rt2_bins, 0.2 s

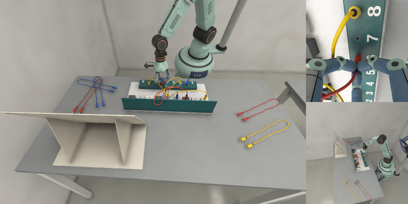R 234 -341 68, 12 4 -99, -73 68 -6, 3, tips 0 -10 132, 8 5 132, -9 5 132. Base. Camera 964 -463 688, -67 6 -74, 11 99 -2

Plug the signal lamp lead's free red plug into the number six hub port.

0 128 128 128 128 128 128 255 128 128 128 128 128 128 128 128 128 128 128 128
